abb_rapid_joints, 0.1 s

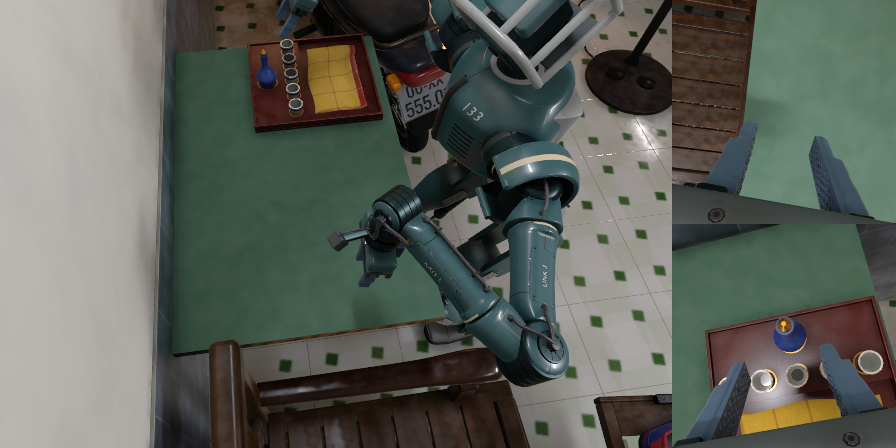R joints 114 81 -92 117 -95 82 34, 456 -373 210, 52 1 -86, 2 -100 0, 60. L joints 95 74 -73 129 96 -99 -129, 364 291 165, 20 0 -98, -8 -100 -1, 46. Torso joints 292. Base. Camera 487 718 1067, -8 -51 -86, -99 14 1
T_ROB_R: MoveAbsJ [114.4,81.3,-92.5,116.7,-94.5,82.0,34.4], vmax, fine, tool0;
T_ROB_R: g_MoveTo 59.8;
T_ROB_L: MoveAbsJ [94.9,74.4,-72.8,129.2,95.5,-99.4,-129.4], vmax, fine, tool0;
T_ROB_L: g_MoveTo 45.6;
Set_torso [291.6];
Set_base [0.0,0.0,0.0];

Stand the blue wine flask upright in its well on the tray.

Stop;
